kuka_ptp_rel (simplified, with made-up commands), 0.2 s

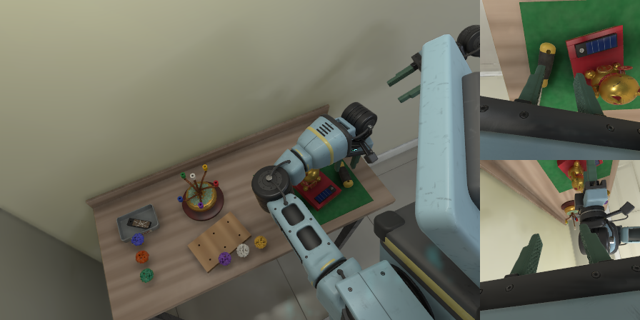R joints 110 58 -66 104 -59 66 -37, 518 -176 1101, 14 78 -62, -99 17 -1, 56. L joints 105 10 -81 91 -95 100 -113, 449 -9 899, -12 3 -99, 24 97 0, 42. Torso joints 406. Base. Camera 86 445 1769, 51 -15 -84, -38 -92 -7

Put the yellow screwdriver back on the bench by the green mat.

END
